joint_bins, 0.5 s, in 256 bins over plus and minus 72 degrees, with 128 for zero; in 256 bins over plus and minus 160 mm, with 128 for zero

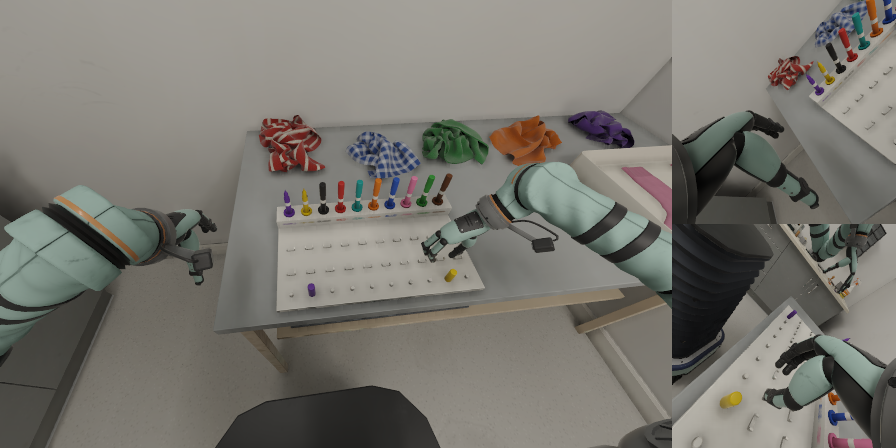R joints 25 72 -17 114 128 -86 -31, 395 -273 89, 1 1 -100, 5 100 1, 30, tips 12 18 104, 20 60 105, 5 61 105. L joints 48 49 -27 144 108 -153 133, 399 169 178, 0 0 -100, -100 0 0, 81, tips 13 10 103, 18 -89 104, 3 -90 105. Torso joints 223. Base. Camera 151 -12 539, 61 -9 -79, -13 -99 2

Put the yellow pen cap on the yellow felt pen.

112 132 137 128 130 131 116 96 128 128 128 128 128 128 128 128 128 128 128 128 128 128 128 128 255 128 128 128 128 128 128 128 128 128 128 128 128 128
